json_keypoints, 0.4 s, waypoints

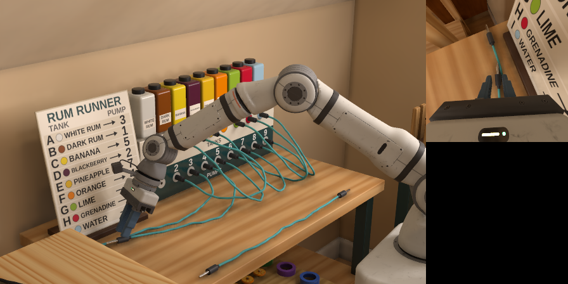R 701 391 35, 20 45 -87, 91 -41 -1, 23. Base. Camera -349 1429 799, 56 -76 -34, -80 -59 -1
{"arm": {"points": [677.1, 337.0, 139.6, 681.5, 399.5, 35.0, 720.2, 381.8, 34.7]}, "base": [0.0, 0.0, 0.000]}

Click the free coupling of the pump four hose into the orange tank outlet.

{"arm": {"points": [669.4, 340.0, 128.0, 674.5, 402.6, 23.6, 713.1, 384.8, 23.4]}}
